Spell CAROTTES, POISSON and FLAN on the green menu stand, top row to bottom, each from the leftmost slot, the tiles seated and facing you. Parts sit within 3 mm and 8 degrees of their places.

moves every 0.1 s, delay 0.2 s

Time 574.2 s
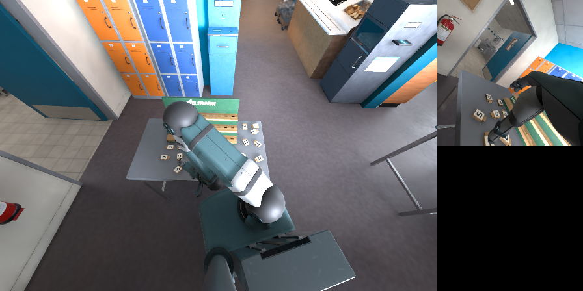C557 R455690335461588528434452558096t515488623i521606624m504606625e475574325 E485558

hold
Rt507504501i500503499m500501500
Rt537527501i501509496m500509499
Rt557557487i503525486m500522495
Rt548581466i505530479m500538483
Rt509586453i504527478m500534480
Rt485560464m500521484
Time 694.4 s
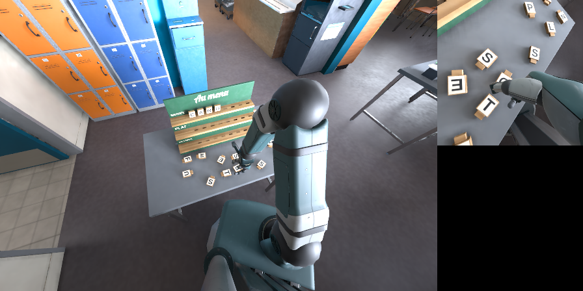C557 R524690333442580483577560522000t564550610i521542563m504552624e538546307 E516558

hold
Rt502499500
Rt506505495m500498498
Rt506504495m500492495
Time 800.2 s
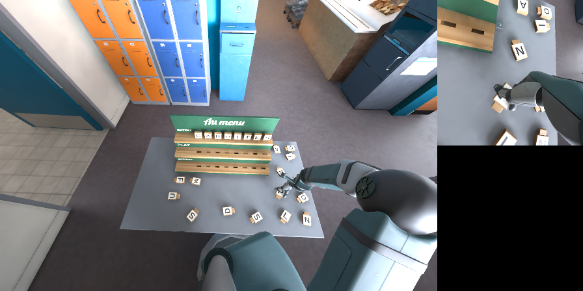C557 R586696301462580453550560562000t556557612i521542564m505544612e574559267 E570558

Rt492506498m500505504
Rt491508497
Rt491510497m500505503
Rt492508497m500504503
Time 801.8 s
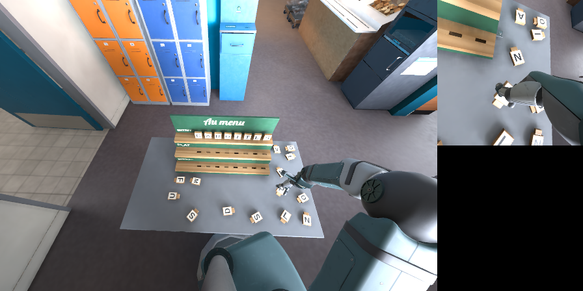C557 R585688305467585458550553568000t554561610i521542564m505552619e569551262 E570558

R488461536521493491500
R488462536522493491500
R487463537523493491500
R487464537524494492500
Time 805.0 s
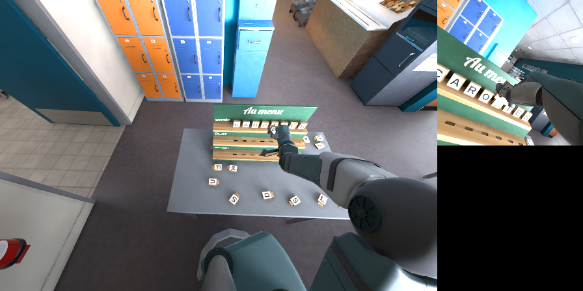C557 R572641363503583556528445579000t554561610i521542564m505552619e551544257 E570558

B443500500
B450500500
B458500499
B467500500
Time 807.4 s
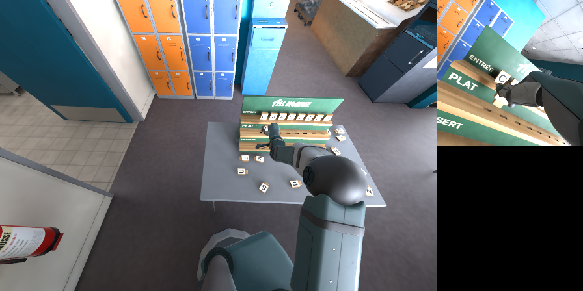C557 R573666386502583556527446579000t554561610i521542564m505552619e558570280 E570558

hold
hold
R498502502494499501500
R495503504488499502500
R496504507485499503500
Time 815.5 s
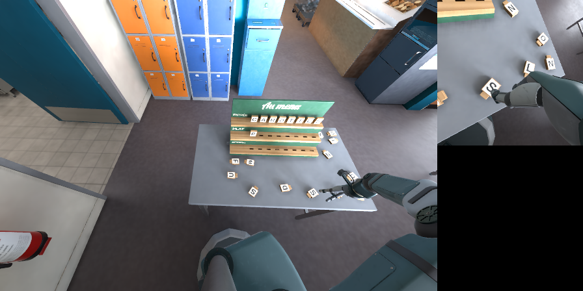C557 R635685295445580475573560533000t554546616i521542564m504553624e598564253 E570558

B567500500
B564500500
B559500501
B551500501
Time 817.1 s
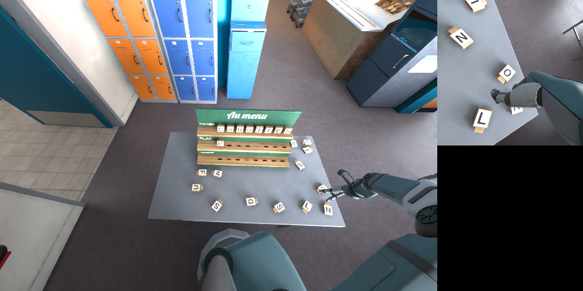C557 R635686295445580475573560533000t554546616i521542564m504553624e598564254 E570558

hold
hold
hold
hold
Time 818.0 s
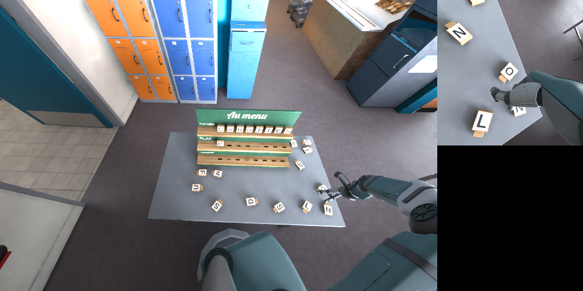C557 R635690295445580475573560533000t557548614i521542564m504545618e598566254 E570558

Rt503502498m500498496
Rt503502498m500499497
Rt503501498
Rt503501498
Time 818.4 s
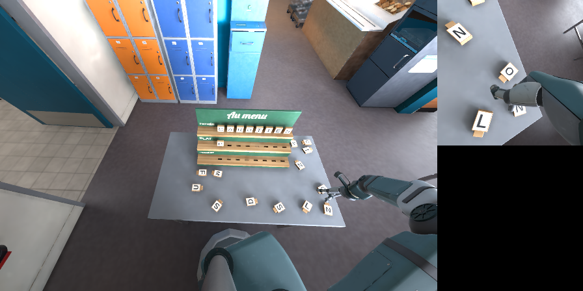C557 R635690295445580475573560533000t561550611i521542564m505542612e598566254 E570558

Rt503501498
Rt503501498
Rt502501498
R501501500t501497500
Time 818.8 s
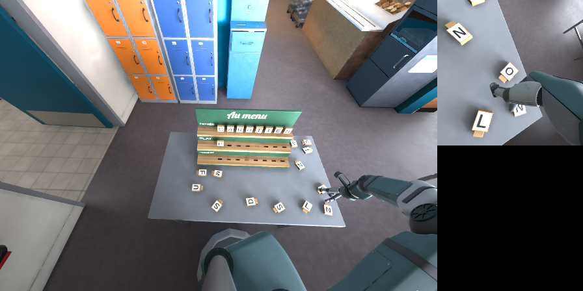C557 R635690295445580475573560533000t565552609i521542564m505541612e598566254 E570558

R505501504500501500500t501497500
R510502510t501499500
R515503514500501500500
R517504515500502500500
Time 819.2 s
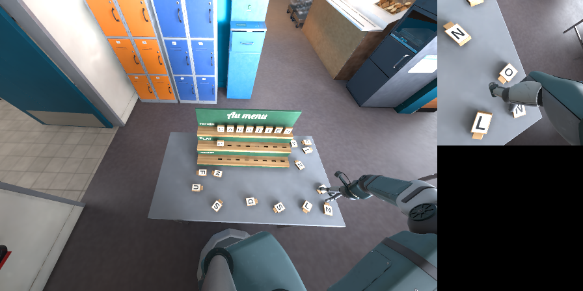C557 R637690297445580476573560532000t567550608i521542564m505541612e599568255 E570558

R518506516t500499500
R517508516500502500500t500499500
R513511513
R509514509
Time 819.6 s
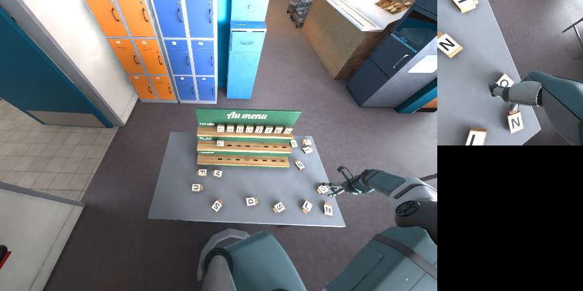C557 R644693303444579477573561530000t567550608i521542564m505541612e602577258 E570558

R505515505t500501500
R502515502
R501513500
R500509500t500499500
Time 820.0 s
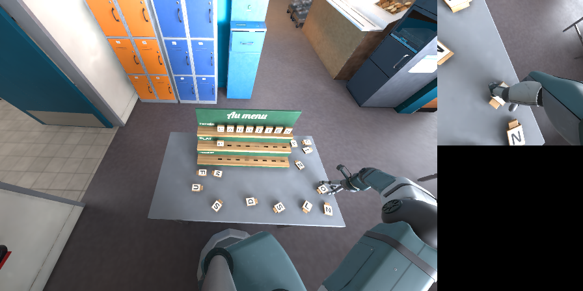C557 R647699306444579477574561530000t567550608i521542564m505541612e604584260 E570558

R500506501
R499504502
R499503502t500501500
R499502502t500501500
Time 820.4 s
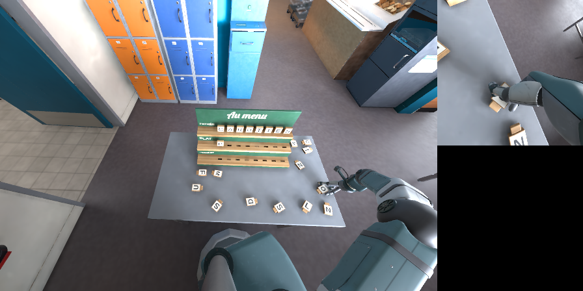C557 R647702306444580477574561530000t567549608i521542564m505541612e605587261 E570558

R499502501
Rt500499500m500500501
R500502499
Rm499501502
Rt500501500m499503502
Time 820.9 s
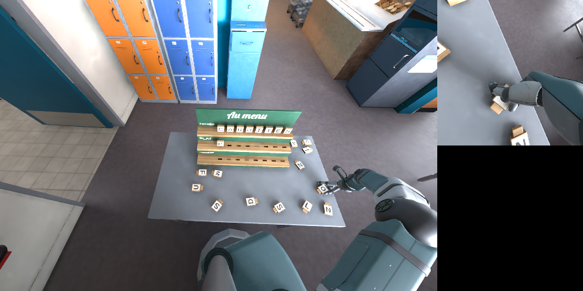C557 R646702307444580477574560530000t567550608i521542564m506540611e605587261 E570558

Rt500501500i499500500m500504503
hold
Rt491507501
Rt491507501
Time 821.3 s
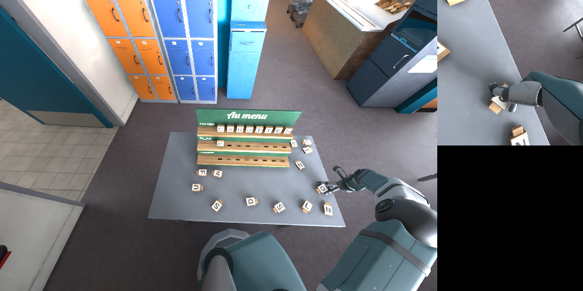C557 R647702307444580477574560530000t567550608i520542564m505540611e605587261 E570558

Rt491508501m501504502
Rt491508500
hold
Rt492508500
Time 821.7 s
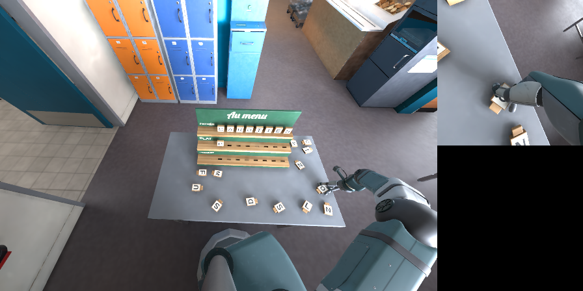C557 R647702307444580477574560530000t560556610i520542564m505541611e605587261 E570558

Rt494506500m501503502
Rm501503503
hold
Rm501502502
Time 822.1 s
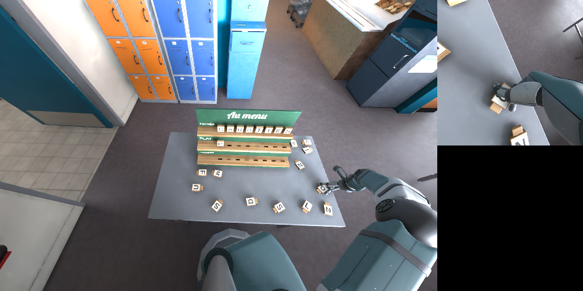C557 R647702307444580477574560530000t559556611i520542564m505542612e605587261 E570558

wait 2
R499502500
R499500500
R499497500
R499493500
R500489500
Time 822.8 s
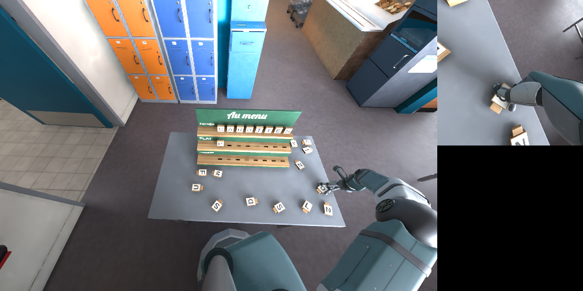C557 R646702307444580477574560530000t560556611i520542564m505542613e604586261 E570558

R500487500
R501487500
R500491500
hold
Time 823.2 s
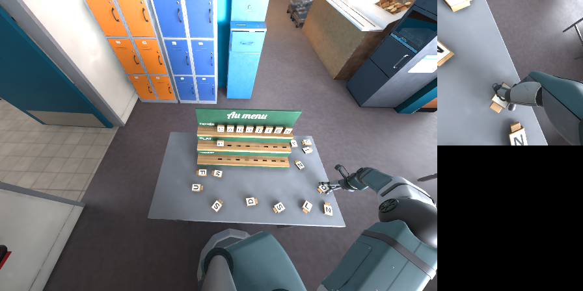C557 R646697307444580477574561530000t559556611i520542564m505543613e604583260 E570558

hold
hold
Rt493503501m501505503
hold
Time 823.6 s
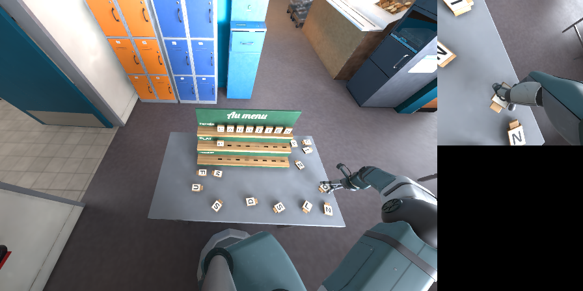C557 R646696307444580477574561530000t559556611i520542564m505543613e603582260 E570558

Rm501505503
Rm500504503
hold
hold
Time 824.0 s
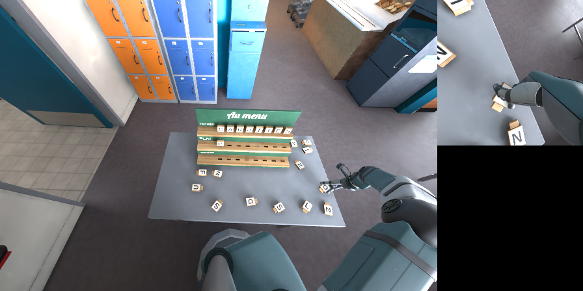C557 R646696307444580477574561530000t558557611i520542564m506549617e603582260 E570558

hold
hold
hold
R499492502501499499500
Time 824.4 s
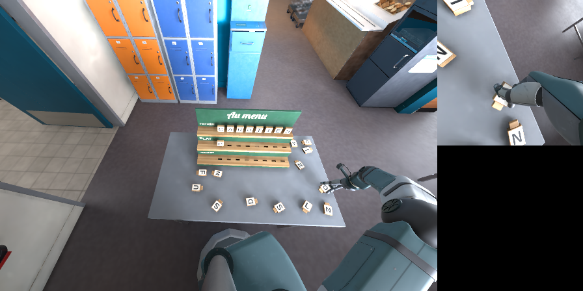C557 R646696307444580477574561530000t557558611i520542564m506551619e603582260 E570558

R496484505503498497500
R491478511506496494500
R486475517508494491500
R480474523511492489500
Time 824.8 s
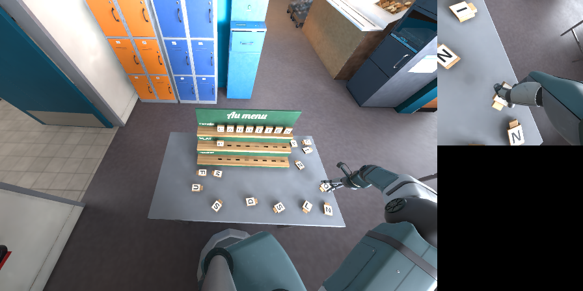C557 R645691309448583479575556535000t557558611i520542564m506551619e601576259 E570558

R477475527513491487500
R475477529515490486500
R474478529515490486500
R473479529516490486500
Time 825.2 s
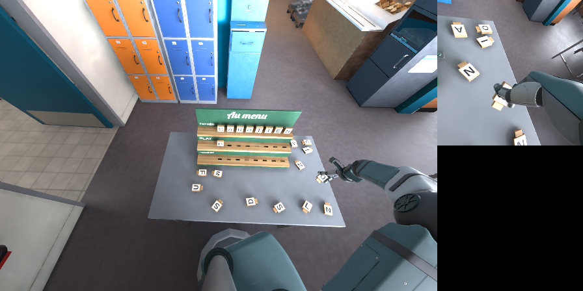C557 R637681320467594489578534553000t557558611i520542564m506551619e590563259 E570558

R472480529517490486500
R472481529518491486500
R472482530518491486500
R471483530519491486500
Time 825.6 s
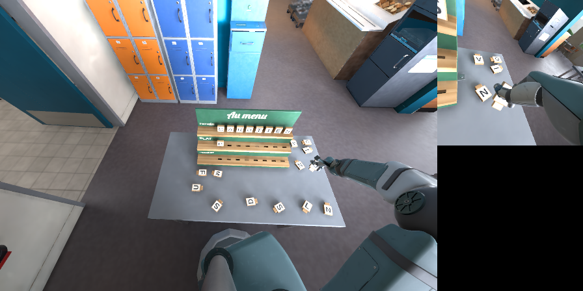C557 R627672333487599509574503568000t557558611i520542564m506551619e581554258 E570558

R471483529519491486500
R471484529520491486500
R471486529520491487500
R473490528519492488500
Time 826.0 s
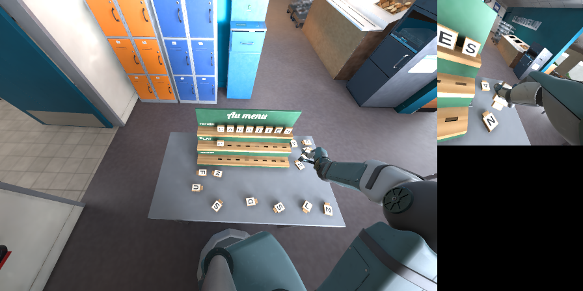C557 R616665346505594535561470573000t557558611i520542564m506551619e574553261 E570558

R476492527518493489500
R482498523514495492500
R488503518509497495500
R494504511505498498500
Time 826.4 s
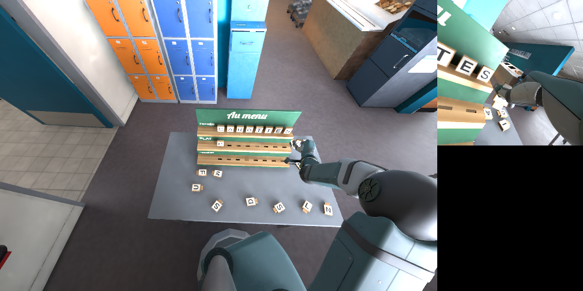C557 R607661357514581557547444568000t557558611i520542564m506551619e572558267 E570558

hold
hold
hold
R500500500 B497500502
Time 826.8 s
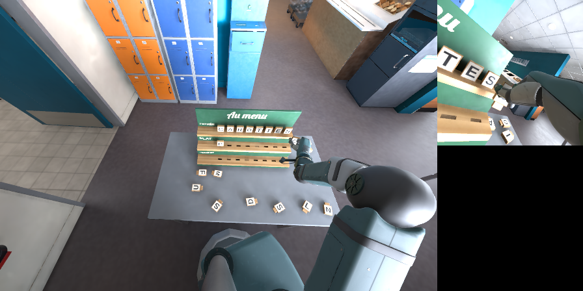C557 R606662360515578560545440566000t557558611i520542564m506551619e571561269 E570558

B488500506
B474500513
B461499519
B450499525
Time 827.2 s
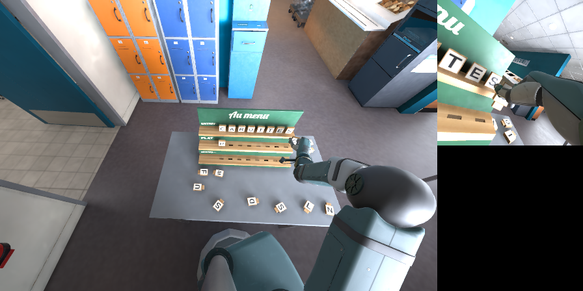C557 R605662360514579560545441567000t557558611i520542564m506551619e570561269 E570558

R499499500 B442499528
B437498530
R499499499 B435498533
B437498531
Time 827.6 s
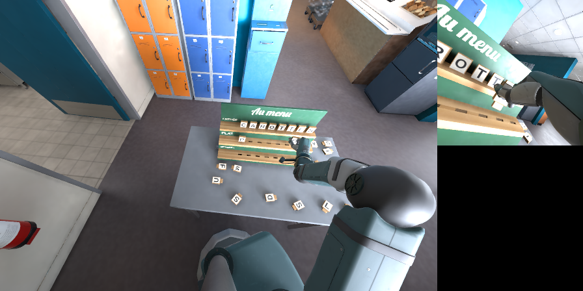C557 R605662361514578560545441567000t557558611i520542564m506551619e571561269 E570558

B442498527
B451499524
B461499518
R502501500 B475500512
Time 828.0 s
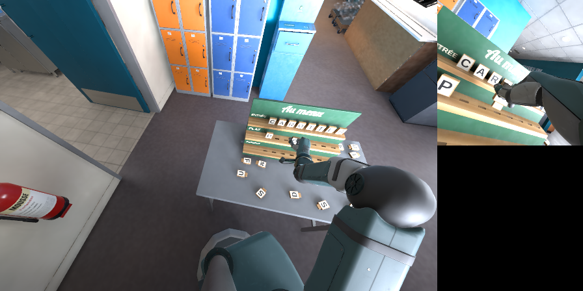C557 R606661360515578560545440566000t557558611i520542564m506551619e572560269 E570558

B488500505
hold
hold
hold
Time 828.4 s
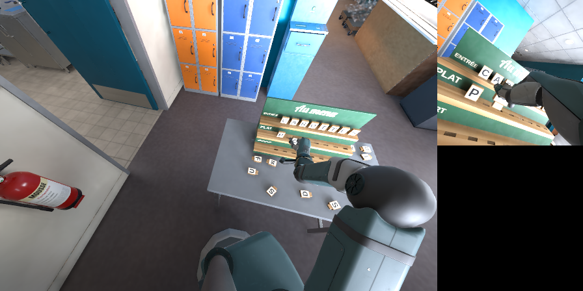C557 R606662360515578560545440566000t557558611i520542564m506551619e571561269 E570558

hold
hold
hold
R503503509
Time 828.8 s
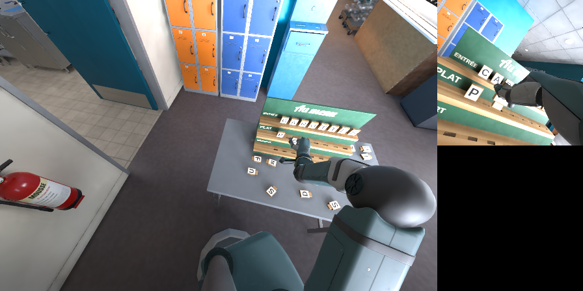C557 R606662360514578560545441566000t557558611i520542564m506551619e571561269 E570558

R506506518
R508509526
R509510528
R508508524
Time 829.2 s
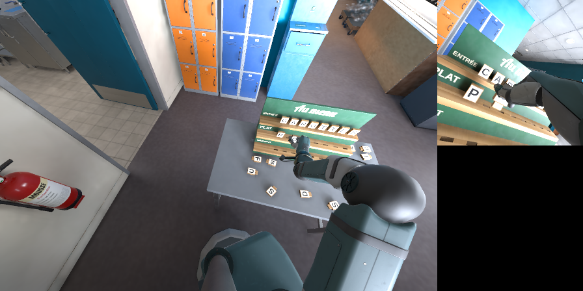C557 R608664367514578560545441567000t557558611i520542564m506551619e572565272 E570558

R506506518500500500500
R504502510
hold
hold
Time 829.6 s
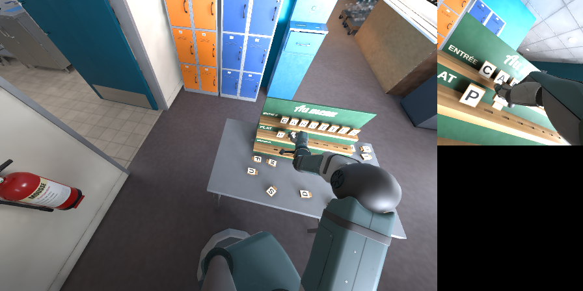C557 R610667375514579560545441567000t557558611i520542564m506551619e573571275 E570558

hold
R500500500
hold
R498501503496500504500
R497502506491501509500
R498503508488501510500
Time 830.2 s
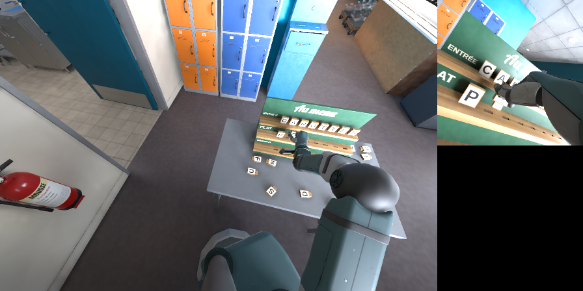C557 R610667375513579560545441567000t557558611i520542564m506551619e573571275 E570558

R500505509488501509500
R503507509490501506500
R504508508493501504500
R505507506
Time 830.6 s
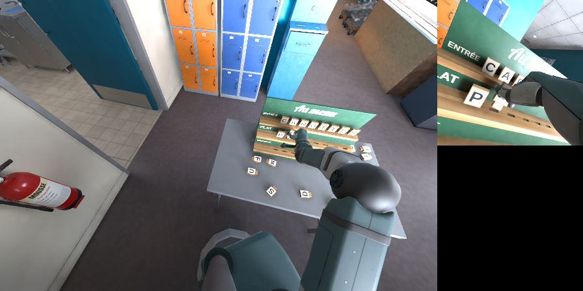C557 R609669378503589546553459574000t557558611i520542564m506551619e573571276 E570558

R505505504
R504504504
R503504503
R503504502
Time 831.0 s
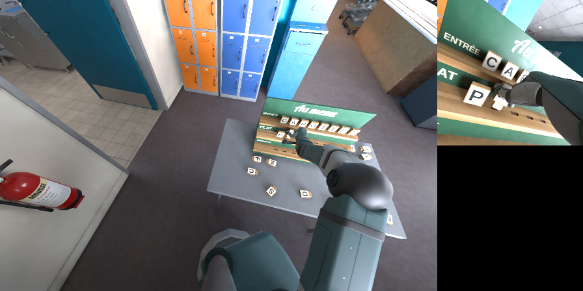C557 R611672381501591542554464576000t557558611i520542564m506551619e574574277 E570558

R503503502
R502502502
R501501501501500499500
R501501499504500498500
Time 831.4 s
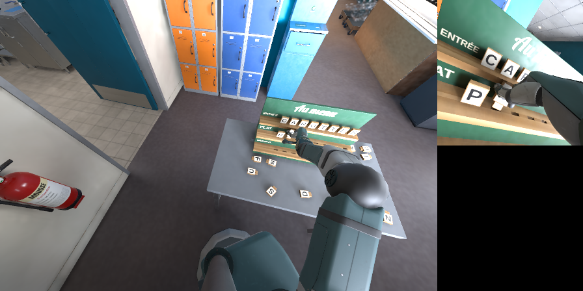C557 R612674382501591542554464576000t557558611i520542564m506551619e574576278 E570558

R501502497507500496500
R499503496510499494500
R498503496511499492500
R498503497507499495500
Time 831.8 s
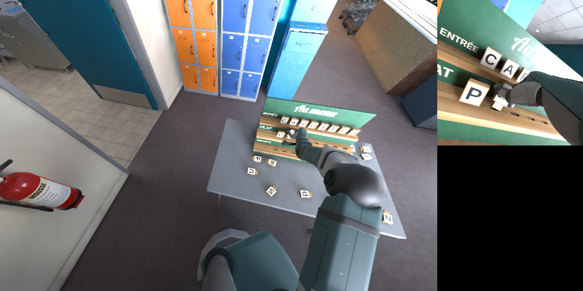C557 R613674382505587549553456573000t557558611i520542564m506551619e575577278 E570558

R499501499503500498500
R500500500
hold
R500500500501500499500
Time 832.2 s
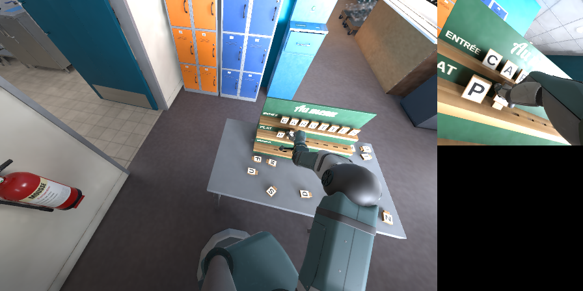C557 R612675381509582556549447569000t557558611i520542564m506551619e575579279 E570558

R499502498504499496500
R498504496507499493500
R497505496508498492500
R497505497507499492500
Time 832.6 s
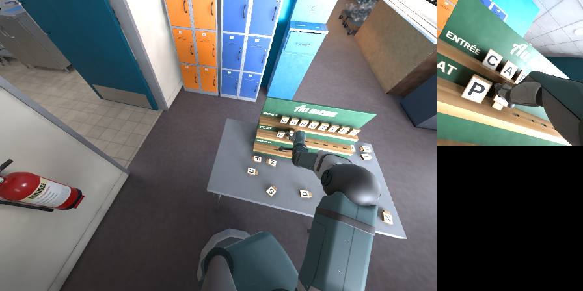C557 R612675381512580559546443568000t557558611i520542564m506551619e575580280 E570558

R498506498505499494500
R499505498503499496500
R500502499502500498500
hold
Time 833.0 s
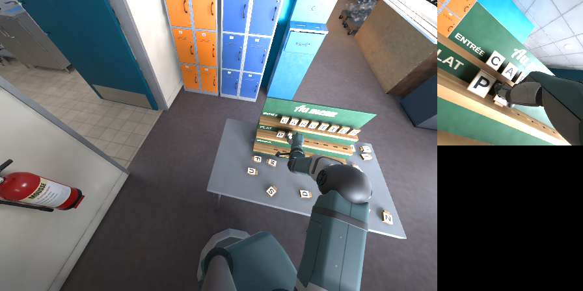C557 R611677380518573566539433563000t556558611i520542564m506551619e575585281 E570558

hold
Rt503490504m500497500
Rt502489505
Rt499489506m500497500
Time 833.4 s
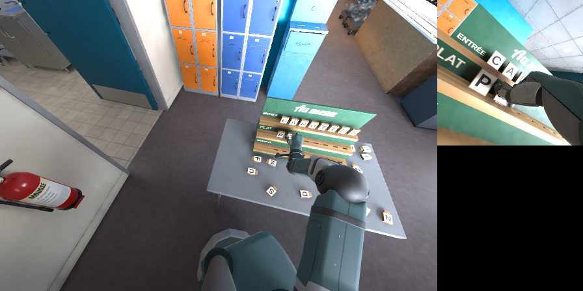C557 R611677380519572567538432562000t557558611i520542564m506551619e575585281 E570558

Rt497488506m500497500
Rt499491503m500498500
Rm500500501
Rt502496500m500504503
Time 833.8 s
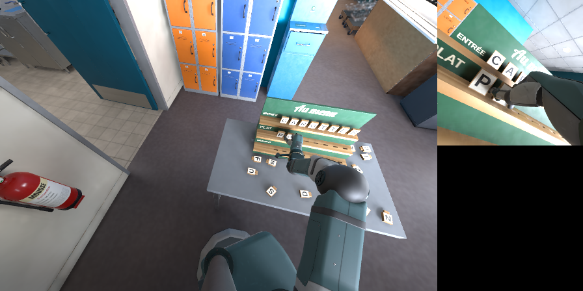C557 R611677380519572567538432562000t557542619i520542564m506547619e575585281 E570558

Rm500505503
Rt503496499m500504503
Rt505496498
Rt506496498
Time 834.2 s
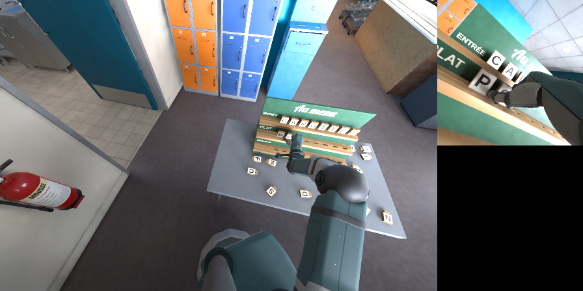C557 R611677380519572567538432562000t557539619i520542564m506551622e575585281 E570558

R499500500t507497497
Rt506498498
Rt504498499
Rt501498500
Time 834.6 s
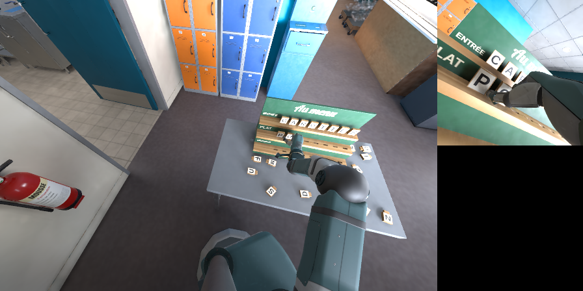C557 R612677380519572567538432562000t560538617i520542564m506552623e575585281 E570558

Rt500497500
R498500499499500499500t499498500
R498496491497500498500t499501500
R498492482493499495500t500502499
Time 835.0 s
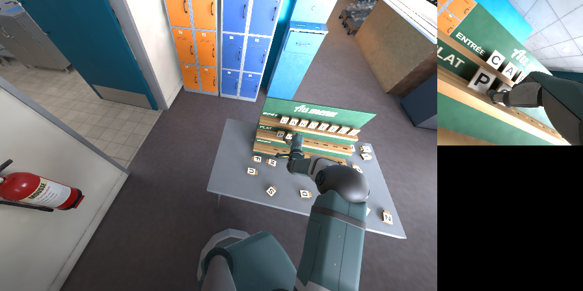C557 R611677380519572567538432562000t558538617i520542564m506552623e575585281 E570558

R500487479486497490500t503503497
R503485481479495485500t505502496m499500500
R505484484475493483500t505501497
R506486487473490482500m499500500
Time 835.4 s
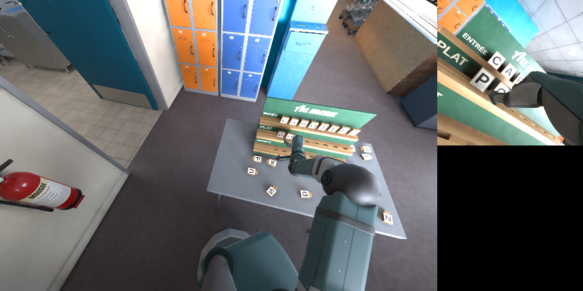C557 R611674373526578557530438573000t560541615i520542564m506552623e574574277 E570558

R507488489472488483500m499500500
R508490490473487484500
R508492490473485484500
R507494489473483485500
